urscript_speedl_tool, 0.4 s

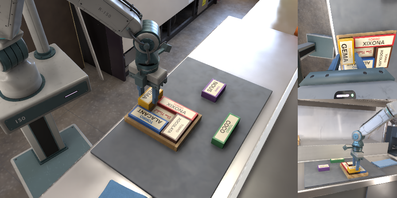R -8 602 593, 0 100 0, 81 0 -59, 44. Camera 680, -1 72 69, 100 1 0

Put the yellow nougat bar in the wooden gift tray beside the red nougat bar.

speedl(in_tool([0.000, -0.001, 0.023, 0.00, 0.00, 0.00]), a=5)
rq_move(176)
